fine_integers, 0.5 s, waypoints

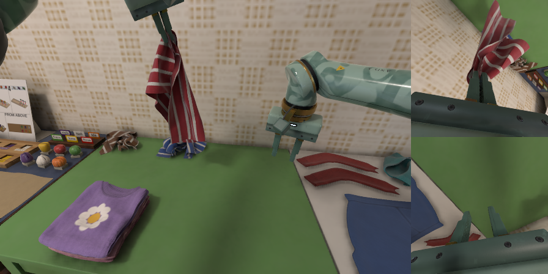R 660 -134 1003, 17 0 -99, 34 94 6, 34. L 724 181 1279, 65 -2 -76, -37 87 -34, 3. Base. Head 8 28. Camera 210 13 1280, 87 12 -47, 14 -99 0
65997,-13404,100293,5163,29272,397,3402,72374,18071,127926,-6212,23739,-2560,329,0,0,0,1379,4902

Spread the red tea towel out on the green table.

65996,-13462,100281,5164,29273,402,3402,72382,17980,127950,-6224,23732,-2568,224,1272,-11373,16,1375,4912
